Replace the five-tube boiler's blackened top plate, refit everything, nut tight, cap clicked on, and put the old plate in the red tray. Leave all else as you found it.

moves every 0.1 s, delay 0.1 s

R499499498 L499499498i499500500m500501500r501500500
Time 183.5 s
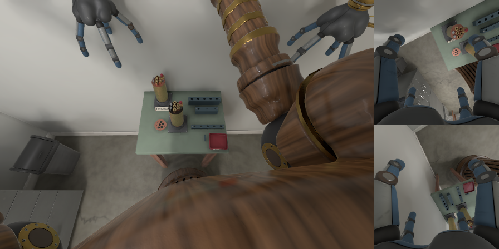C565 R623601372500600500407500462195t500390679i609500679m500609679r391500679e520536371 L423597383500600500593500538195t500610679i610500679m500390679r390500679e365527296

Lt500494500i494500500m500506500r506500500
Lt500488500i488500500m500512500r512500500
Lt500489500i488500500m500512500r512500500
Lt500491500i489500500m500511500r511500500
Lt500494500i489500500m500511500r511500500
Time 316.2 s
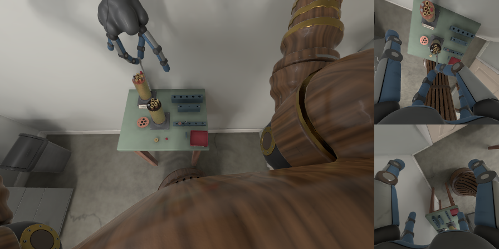C565 R666601321500600500407500462195t500390679i609500679m500609679r391500679e576528371 L461588358500600499544501590006t500512678i622500675m501487678r384500677e371535305

L537499509t500489493i506500496m499517490r501500500
L539502510t500493496m499510494
L540513511
L541524511t500491495m499513493
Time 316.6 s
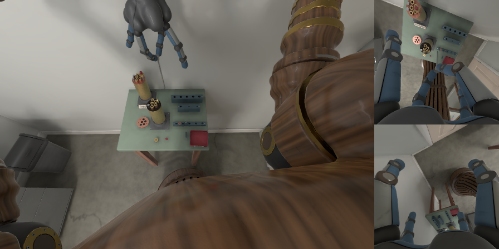C565 R666601321500600500407500462195t500390679i609500679m500609679r391500679e576528371 L478592364499600499544501590007t500513678i622500675m500486679r386500677e384534315

L541530510501501499500t500490494i506500496m500516491r499500500
L541531510t500488493m500518489
L540531510t500486492m500520487e537521520
L539531510t500485490i506500496m500522485e537522518
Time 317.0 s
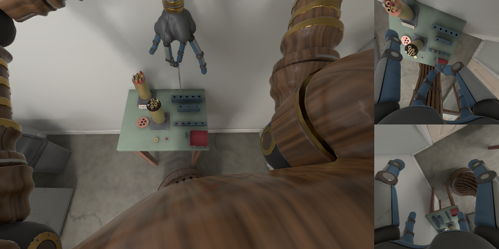C565 R666601321500600500407500462195t500390679i609500679m500609679r391500679e575528370 L496606369500600499545501589006t500513678i623500675m500487678r384500677e400542324

L537531509t500484490m500523485
L534531509
L528531507501501500500
L522531505
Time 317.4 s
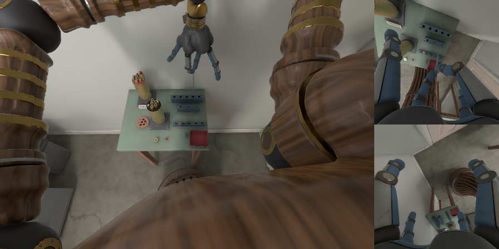C565 R666601321500600500407500462195t500390679i609500679m500609679r391500679e575528370 L510620373499600499546501589006t500512678i623500674m500487678r384500677e414549329

L516530503
L510531502
L505535501
L502537499
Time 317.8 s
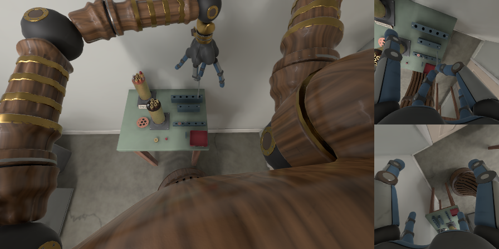C565 R666601321500600500407500462195t500390679i609500679m500609679r391500679e575528370 L515633375499600499546501589006t500512678i623500674m500487678r384500677e420557331

L501533498501500499500
L499525498
L499513498
hold
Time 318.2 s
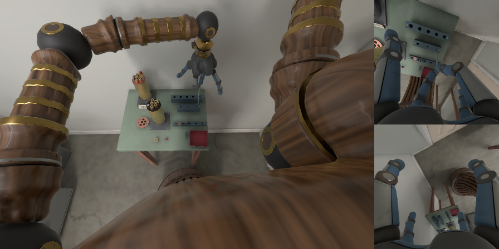C565 R666601321500600500407500462195t500390679i609500679m500609679r391500679e575528370 L515644375500600500546500589006t500512678i623500674m500487678r384500677e420563331

Lt500489494m499516491r501500500
Lt500493497i505500497m499510495
Lt500493496
hold
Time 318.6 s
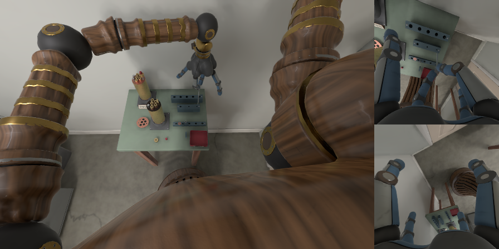C565 R666601321500600500407500462195t500390679i609500679m500609679r391500679e575528370 L515644375500600500546500589007t500513679i626500673m500486679r386500677e420563331

Lm500511494r499500500
hold
hold
L499500499
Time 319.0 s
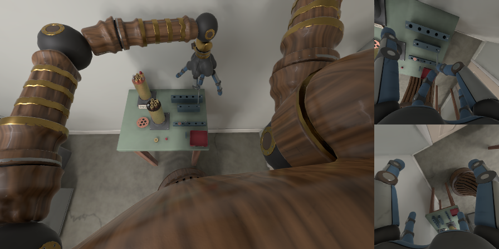C565 R666601321500600500407500462195t500390679i609500679m500609679r391500679e575528370 L515644375500600500546500589007t500513678i628500672m500486679r384500677e420563331

L499501499
L499502499
L499504499
L498505499
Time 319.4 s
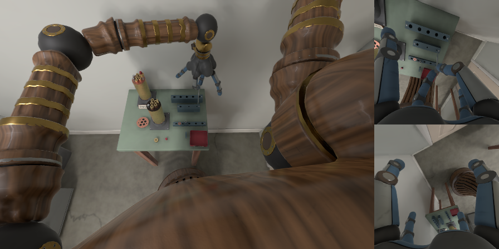C565 R666601321500600500407500462195t500390679i609500679m500609679r391500679e575528370 L515646375500600500546500589007t500513678i628500672m500486679r384500677e420564331

L498506499
L498505499
L498504499
L498503499
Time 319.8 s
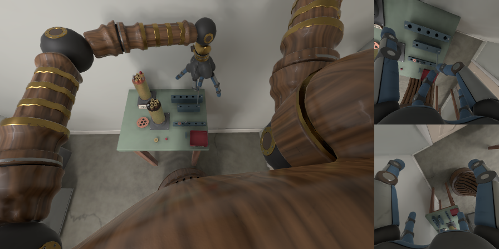C565 R666601321500600500407500462195t500390679i609500679m500609679r391500679e575528370 L514649375500600500546500589007t500513678i628500672m500486679r384500677e420565331

hold
L499500499
hold
hold
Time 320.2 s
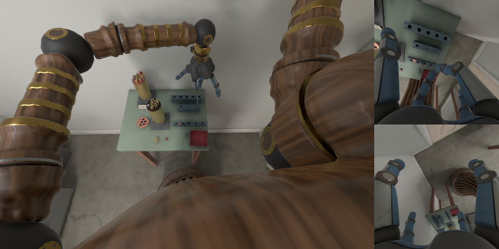C565 R666601321500600500407500462195t500390679i609500679m500609679r391500679e575528370 L514649375500600500546500589007t500513678i628500672m500486679r384500677e420565331

hold
hold
hold
hold
L499499498499500500500
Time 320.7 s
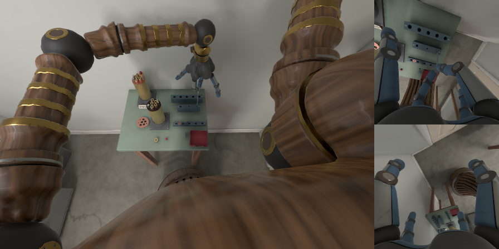C565 R666601321500600500407500462195t500390679i609500679m500609679r391500679e575528370 L514649375500600500546500589007t500513678i628500672m500486679r384500677e420565331

L499499498499500501500
hold
L500499498499500500500
L500499498499500500500
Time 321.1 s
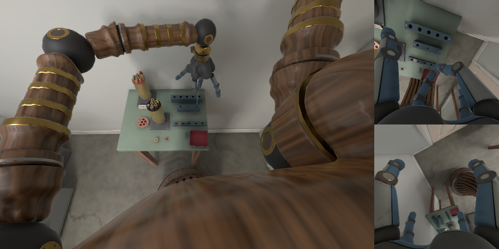C565 R666601321500600500407500462195t500390679i609500679m500609679r391500679e575528370 L514649375499600499546502589007t500513678i628500672m500486679r384500677e421565331

hold
hold
hold
hold
